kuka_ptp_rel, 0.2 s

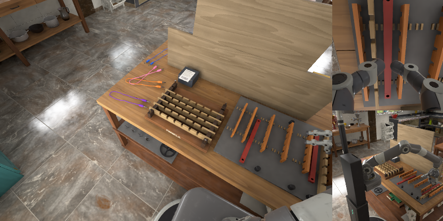R joints 39 55 9 68 -24 70 -133, 639 -360 135, 0 8 -100, 12 99 8, 8, tips 0 -17 176, 30 125 157, 0 15 178, -30 125 157. Torso joints 831. Base. Camera 4 192 871, 52 29 -81, 48 -88 0

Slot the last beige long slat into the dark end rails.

PTP_REL {A1 1.07, A2 3.68, A3 0.03, A4 -3.32, A5 -0.65, A6 -0.19, A7 -2.98}
GRIP(8.1)
